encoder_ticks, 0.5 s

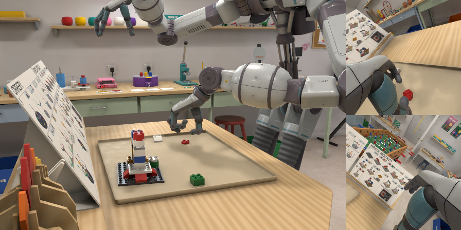R joints 66 57 -34 120 55 -94 43, 650 -300 428, 0 0 -100, 100 0 0, 119, tips 21 -14 152, 30 130 154, 6 130 155. L joints 34 44 -51 119 40 -59 7, 502 65 40, 0 0 -100, -64 77 0, 25, tips 24 -27 133, 25 -90 135, 9 -55 93. Torso joints 544. Camera 1064 1140 390, -42 -88 -22, -90 43 -1
2798,2694,1658,3408,2679,979,2536,119,21,-14,152,30,130,154,6,130,155,2436,2546,1465,3407,2499,1381,2130,25,24,-27,133,25,-90,135,9,-55,93,544

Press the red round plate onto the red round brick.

2798,2694,1658,3408,2679,979,2536,119,21,-14,152,30,130,154,6,130,155,2427,2540,1459,3385,2492,1401,2121,25,24,-26,133,25,-90,135,8,-55,93,544
